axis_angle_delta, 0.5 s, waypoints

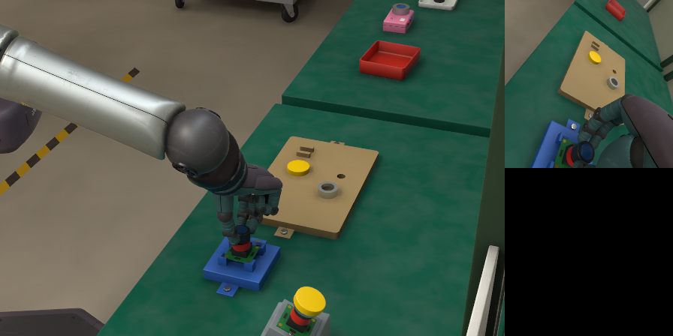R 480 -301 867, 0 -1 -100, 54 84 -1, 18, tips 15 29 124, 23 62 125, 6 63 124, -10 42 57, -22 41 52. Camera 471 -1248 1577, 2 84 -54, 100 -5 -3

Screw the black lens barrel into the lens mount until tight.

position: -0.1 0.2 -0.3; rotation: 0.00 -0.01 -1.00 62.6; gripper: 0.3; thumb: 0.2 1.5 -0.4; index: -0.1 -0.5 -0.2; middle: 0.0 -0.5 -0.2; ring: 0.0 0.0 0.0; little: 0.0 0.0 0.0
